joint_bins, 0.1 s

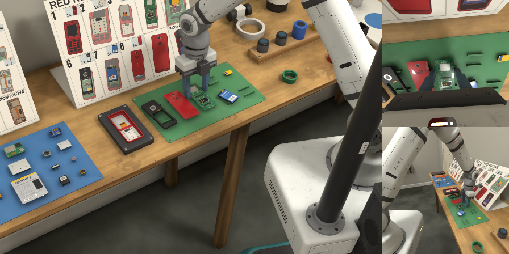R joints -40 36 106 3 45 17, 432 328 822, -12 -5 -99, 35 -94 0, 50. Torso joints 442. Camera -704 681 1886, 67 -20 -72, -23 -97 6

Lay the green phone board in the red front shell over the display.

128 128 128 128 128 128 110 128
